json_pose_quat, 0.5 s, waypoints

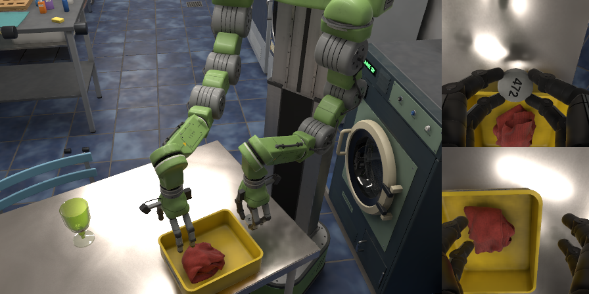R 618 38 120, 0 1 -100, -34 -94 -1, 116, tips 19 -66 146, 18 66 146, -18 66 146, -18 -66 147. L 431 168 100, -1 0 -100, 35 94 0, 28, tips 18 22 145, 18 -22 145, -18 -21 145, -18 21 145. Base. Camera 1125 638 1016, -60 -51 -61, -65 76 0
{"right": {"position": [0.618, 0.038, 0.120], "rotation": [0.003, -0.985, 0.175, -0.001], "gripper": 0.116, "thumb": [0.019, -0.066, 0.146], "index": [0.018, 0.066, 0.146], "middle": [-0.018, 0.066, 0.146], "ring": [-0.018, -0.066, 0.147]}, "left": {"position": [0.431, 0.168, 0.100], "rotation": [0.005, -0.176, -0.984, 0.001], "gripper": 0.028, "thumb": [0.018, 0.022, 0.145], "index": [0.018, -0.022, 0.145], "middle": [-0.018, -0.021, 0.145], "ring": [-0.018, 0.021, 0.145]}, "base": [0.000, 0.000, 0.000]}

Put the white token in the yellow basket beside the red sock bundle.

{"right": {"position": [0.631, -0.002, 0.121], "rotation": [0.001, -0.985, 0.175, -0.001], "index": [0.018, 0.066, 0.147], "middle": [-0.018, 0.066, 0.147]}, "left": {"position": [0.497, 0.143, 0.091], "rotation": [0.000, -0.176, -0.984, 0.001], "gripper": 0.013, "thumb": [0.018, 0.011, 0.141], "index": [0.020, -0.007, 0.140], "middle": [-0.016, -0.006, 0.140], "ring": [-0.016, 0.007, 0.141]}}
